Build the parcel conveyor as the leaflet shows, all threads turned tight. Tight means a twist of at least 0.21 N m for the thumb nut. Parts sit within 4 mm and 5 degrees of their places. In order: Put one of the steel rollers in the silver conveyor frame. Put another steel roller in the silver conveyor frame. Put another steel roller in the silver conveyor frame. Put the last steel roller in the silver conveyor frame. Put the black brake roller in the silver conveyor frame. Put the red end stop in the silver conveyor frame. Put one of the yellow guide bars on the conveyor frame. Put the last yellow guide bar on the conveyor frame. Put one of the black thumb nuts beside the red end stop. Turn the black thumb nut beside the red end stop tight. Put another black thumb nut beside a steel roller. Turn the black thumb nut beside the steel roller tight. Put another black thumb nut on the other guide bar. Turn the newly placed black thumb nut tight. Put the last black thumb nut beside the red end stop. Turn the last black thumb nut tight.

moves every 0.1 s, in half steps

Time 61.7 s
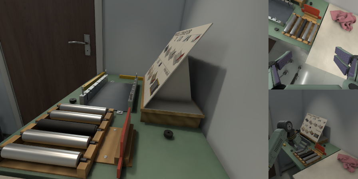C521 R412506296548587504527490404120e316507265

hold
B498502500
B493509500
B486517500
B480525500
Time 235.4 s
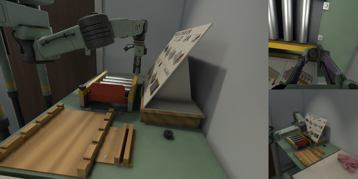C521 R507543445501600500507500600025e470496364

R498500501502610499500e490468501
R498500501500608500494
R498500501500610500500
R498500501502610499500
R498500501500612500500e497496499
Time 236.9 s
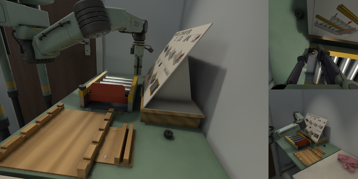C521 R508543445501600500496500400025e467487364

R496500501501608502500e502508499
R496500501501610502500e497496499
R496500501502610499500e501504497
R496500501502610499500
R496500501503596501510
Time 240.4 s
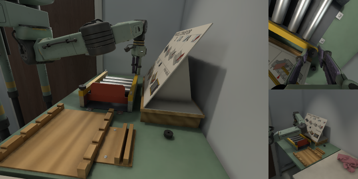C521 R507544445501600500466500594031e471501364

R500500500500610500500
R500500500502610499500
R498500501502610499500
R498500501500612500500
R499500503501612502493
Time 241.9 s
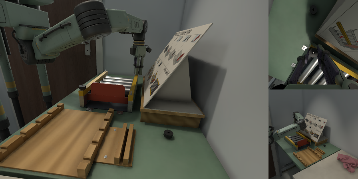C521 R508544445501600500536499407025e467489364

R497500499501610502500e500500500
R496500499500610500500e501506497
R496500499500610500500
R496500499503608501500e499502498
R496500499503610501500e501506497
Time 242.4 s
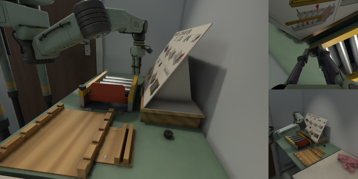C521 R508544445501600500438501421025e467488364

R496500499501610502500e501498502
R496500501501594502510e504508499
R496500501500518500507
R497500499500436500500
R500500500500396500500e510532497
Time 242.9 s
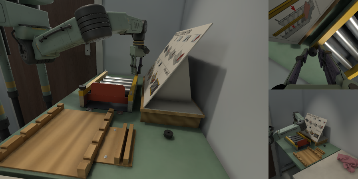C521 R507544445501600500427501432032e468491364

R502500499498390501500
R500500500498390501500
R500500500500392500500
R500500500500390500500
R500500500500388500500
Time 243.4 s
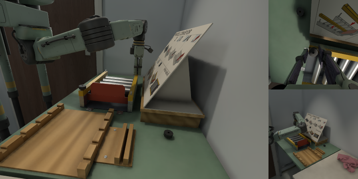C521 R507544445501600500521500402032e470498364

R500500500500390500500e501498502
R500500500498388501500
R500500500497390499500
R500500500500390500500e497494499
R500500500500390500500
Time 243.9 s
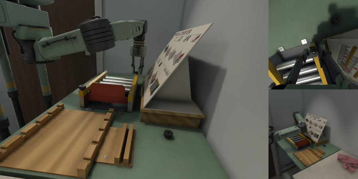C521 R507544445501600500595499469032e470498364

R500498500500392500500
R500502500500390500500e500500500
R500502500500390500500e496486499
R499498498500390500500
R500500500500390500500
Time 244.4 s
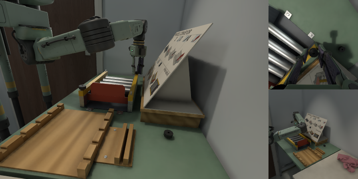C521 R507543445501600500575499566032e470499364

R500502500498390501500e497492499
R500500500497390499500
R500498500500392500500
R500500500500392500500e500500500
R502500499500392500500e496484499
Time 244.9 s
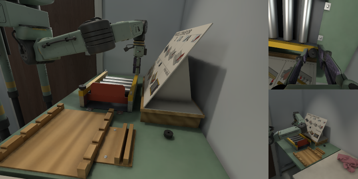C521 R507544445501600500481500598032e470499364

R500498500500396500500
R500500500500436500500
R500502500
hold
hold
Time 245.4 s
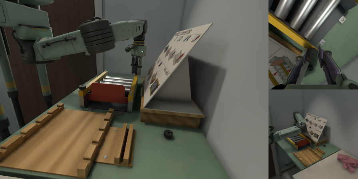C521 R507544445501600500445500584032e470499364

R500500500500546500488
R500500500500592500500
R500500500500610500500
R500500500500610500500
R499500503500610500500
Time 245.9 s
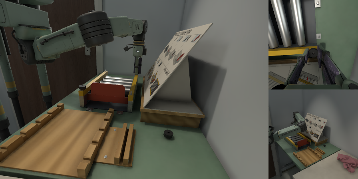C521 R507544445501600500526500596025e469494364

R498500501502610499500
R500500500502612499494
R500500500500612500500
R500500500500608500500e496490501
R500498500500612500500e498496501
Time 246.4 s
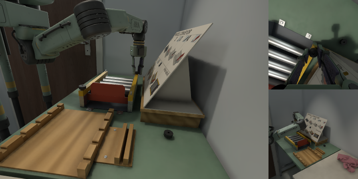C521 R507544445501600500596499527025e467488364

R498498501500610500500e497494499
R497498499502612499500e502504499
R497498499502610499500
R497498499500608500500e502506499
R497498499501608502500
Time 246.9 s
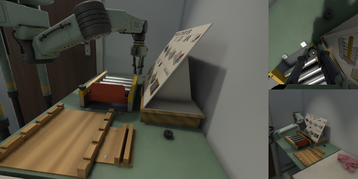C521 R508544445501600500572499430025e467488364

R497498499501610502500e498494501
R496498499500612500500e502504499
R496498499500610500500
R496498499501612502500e500500500
R496498499501608502500e502506499
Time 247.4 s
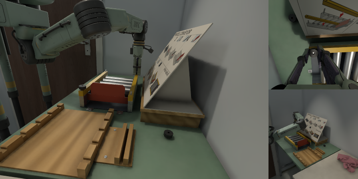C521 R508544445502600499475500403025e467488364

R496498499503608501500e499502498
R496498501503610501500e501508497
R494498502503612501500
R494498502503594501510
R494498502501518502507e500500500
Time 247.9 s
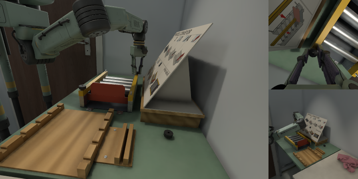C521 R507544445501600500409501459029e466486365

R496498501500436500500
R502502499500396500500
R502500499500390500500
R500500500500388500500
R500500500500390500500
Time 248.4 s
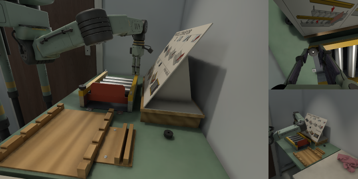C521 R507544445501600500481500402032e468493364

R500500500500390500500
R501500502499390498500
R500502500497388499500e509528501
R500500500498388501500e505512503
R500500500500392500500e498492501
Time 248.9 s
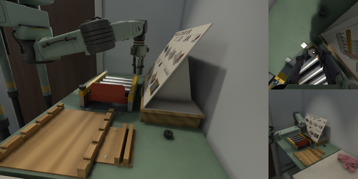C521 R507544445501600500574499433032e470499364

R500500500500392500500
R500500500500388500500
R500500500500390500500e498492501
R500500500498388501500
R499498498497388499500
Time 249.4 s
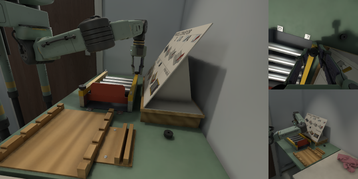C521 R507543445501600500595499530032e470498364

R500502500500388500500e497494497
R500502500500390500500
R500498500500390500500
R500500500500388500500e502508499
R500500500498390501500e496486499
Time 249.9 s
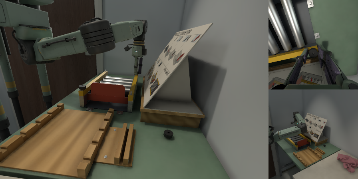C521 R507544445501600500522500598032e470500364

R500500500498388501500
R500500500500392500500
R500502500500398500500
R500500500500436500500
R500498500500476500500
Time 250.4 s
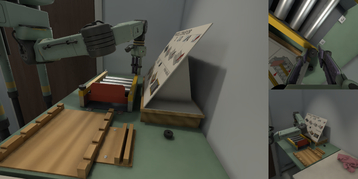C521 R507544445501600500445500584032e471502364

R500500500
hold
R500500500500508500488e496482499
R500500500500546500500e487452498
R500500500500588500500
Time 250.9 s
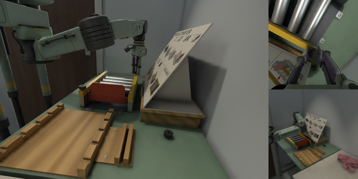C521 R507544445501600500466501594026e470497364

R498498501500606500500
R499498503502610499500e494482500
R500498500502608499500
R500498500500610500494
R500498500500612500500
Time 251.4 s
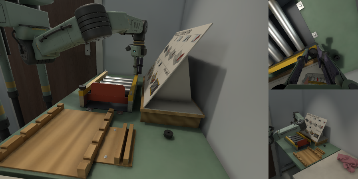C521 R507544445501600500564500577025e468490364

R500498500500612500500e492480501
R500498500500610500500e496490499
R497498499502612499500e503510497
R497498499502610499500
R497498499500610500500e501506497
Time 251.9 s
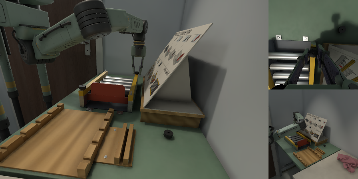C521 R508544445501600500599499485025e467488364

R497498499500612500500e502506499
R497498499500612500500
R496498499500608500500e499502498
R496498499500612500500
R496498499501612502500e497496499
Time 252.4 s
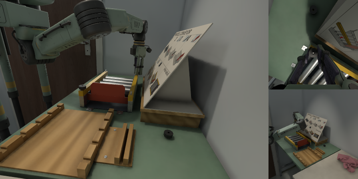C521 R508544445501600500537499407025e467488365

R496498499501610502500e501506496
R496498499501610502500
R494498500502608499500e499502498
R494498502502612499500e501508497
R494498502503606501500
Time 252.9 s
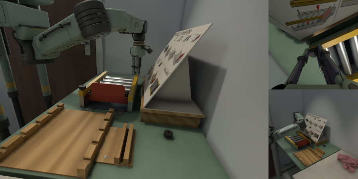C521 R508544445502600499440501420025e467488364

R500500500500468500500e500500500
hold
hold
hold
hold
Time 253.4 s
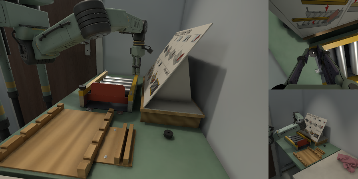C521 R508544445502600500460500408025e467488364

R499500498500510500490
R499500498500522500500
R499500498500530500500
R499500498500530500500e502504499
R499500498500518500500
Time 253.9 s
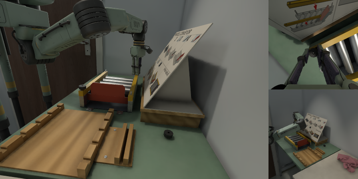C521 R508544445502600499443501418025e467487364

hold
hold
R500500500500516500500
R500500500500528500500
R498500501500520500500
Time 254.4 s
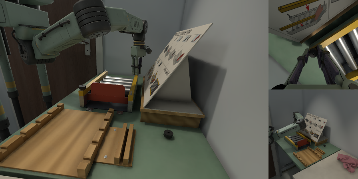C521 R508544445502600499434501425025e467487365

hold
hold
R498500501502502499510
R498498501502500499509
hold
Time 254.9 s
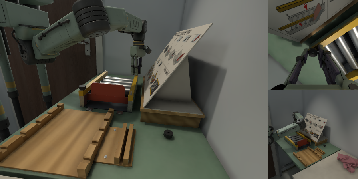C521 R507544445502600500434501425034e466487364

hold
hold
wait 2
R502492499
R501484502
R502470506497498499500
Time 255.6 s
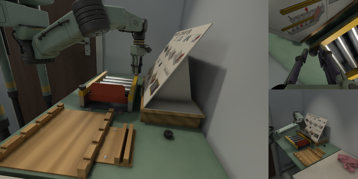C521 R508542445502600500433501425034e466486364

R507460515495498497500e505486523
R515462535491494490500e520500544
R528472554486490483503e528502567
R540494567483490478500e527494584
R552514569482490476500
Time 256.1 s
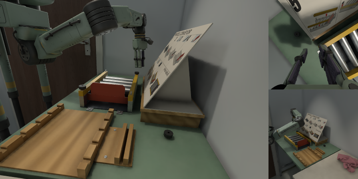C521 R514534455513599490438501421037e471484379

R565532551486490482500
R576542526492494488500
R578548507496496493500
R570544494
R552534492501500497500
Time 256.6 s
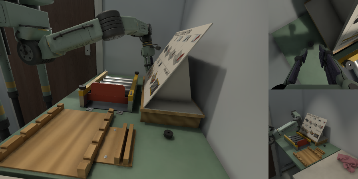C521 R532545462523596483443499418037e476489393

R534522493
R514512498
R504504499
hold
hold
